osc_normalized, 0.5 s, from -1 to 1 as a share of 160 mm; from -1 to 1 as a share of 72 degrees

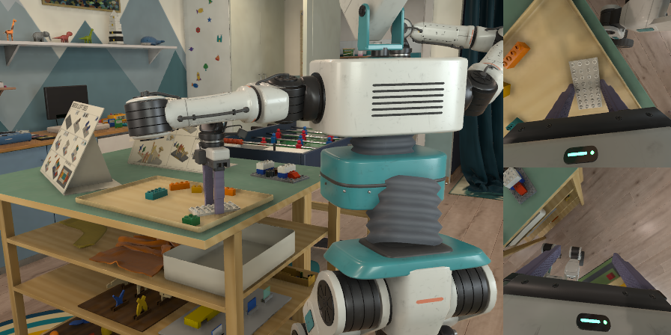R 369 -218 232, 0 0 -100, -2 -100 0, 128. L 239 386 18, 0 0 -100, -97 -24 0, 63. Base. Camera -982 537 394, 96 -20 -22, -21 -98 -2

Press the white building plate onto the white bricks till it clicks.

[0.000, 0.000, 0.000, 0.000, 0.000, 0.000, -1.00, 0.268, -0.199, 0.313, -0.003, -0.001, 0.153, 0.20, 0.000, 0.000, 0.000]
